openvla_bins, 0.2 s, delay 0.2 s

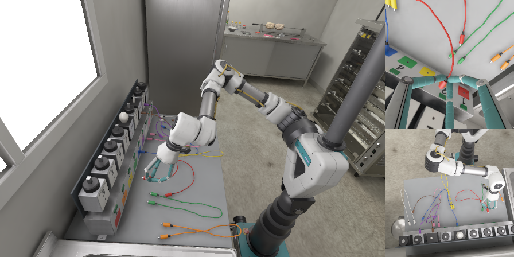R -161 201 768, -47 70 53, 1 61 -79, 4, tips 0 -17 199, 3 0 198, -4 3 200. Base. Camera 781, 9 -78 -61

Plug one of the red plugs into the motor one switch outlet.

124 155 115 128 128 128 8 128 128 128 128 128 128 128 128 128 128 128 128
